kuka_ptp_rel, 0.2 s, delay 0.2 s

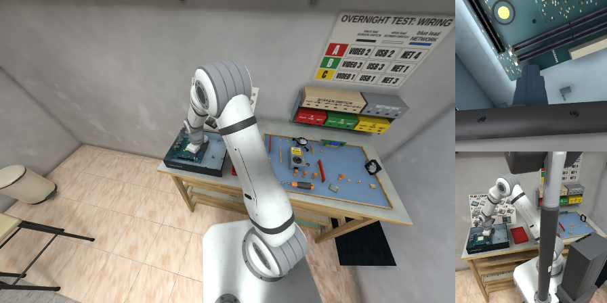R joints -26 36 107 0 37 -27, 528 224 886, 0 0 -100, 80 -61 0, 0. Torso joints 505. Base. Camera 0 141 1536, 64 -8 -76, -12 -99 0

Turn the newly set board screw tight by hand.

PTP_REL {A1 -0.01, A2 0.05, A3 -0.06, A4 -0.01, A5 0.03, A6 -25.68}
